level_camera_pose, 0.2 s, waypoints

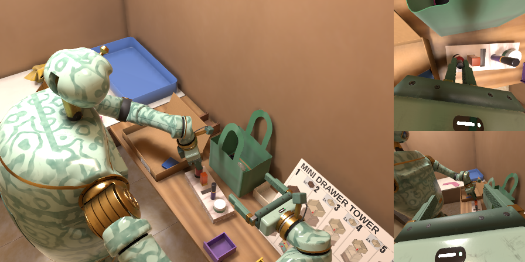R 155 797 610, -57 7 82, 82 0 57, 110. L 28 1085 939, 30 95 5, 20 -1 -98, 14. Base. Camera 1180, 1 70 72, 100 -2 0
R539699403443507582582500557110 L507771485530595505520499402014 B500500500

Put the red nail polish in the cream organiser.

L507772485530595505520499402008
